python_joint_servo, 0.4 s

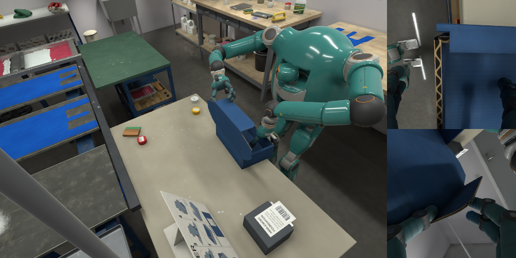R joints 54 58 -36 115 84 -25 -72, 517 -32 236, 45 87 -17, -75 48 46, 40, tips 0 -28 145, 12 30 147, -12 29 147. L joints 97 57 -96 115 84 -63 -109, 413 130 10, 6 -5 -100, 99 -15 6, 126, tips 0 76 145, 12 -75 147, -12 -75 146. Torso joints 471. Base. Camera 979 591 817, -31 -65 -69, -86 50 -9
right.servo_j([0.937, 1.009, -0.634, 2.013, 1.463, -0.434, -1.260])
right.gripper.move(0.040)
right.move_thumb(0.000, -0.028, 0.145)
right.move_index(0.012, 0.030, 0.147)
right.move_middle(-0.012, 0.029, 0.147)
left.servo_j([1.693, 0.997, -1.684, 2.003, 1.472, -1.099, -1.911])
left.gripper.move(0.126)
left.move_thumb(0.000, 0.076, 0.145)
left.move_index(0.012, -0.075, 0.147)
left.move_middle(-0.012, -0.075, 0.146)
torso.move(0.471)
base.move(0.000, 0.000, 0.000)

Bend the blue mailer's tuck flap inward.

right.servo_j([0.868, 0.991, -0.661, 2.031, 1.350, -0.286, -1.491])
right.gripper.move(0.046)
right.move_thumb(0.000, -0.033, 0.146)
right.move_index(0.012, 0.029, 0.147)
left.servo_j([1.672, 0.965, -1.695, 1.920, 1.573, -1.129, -1.989])
left.gripper.move(0.118)
left.move_thumb(0.000, 0.051, 0.152)
left.move_middle(-0.012, -0.074, 0.146)
torso.move(0.469)
